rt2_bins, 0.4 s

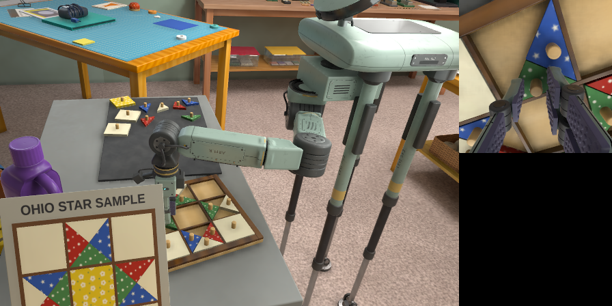R 719 240 48, 0 0 -100, -18 -98 0, 24. Base. Camera 798 1024 750, -25 -81 -53, -96 25 7

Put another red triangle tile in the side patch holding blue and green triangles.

0 128 115 152 128 128 128 204 128 128 128
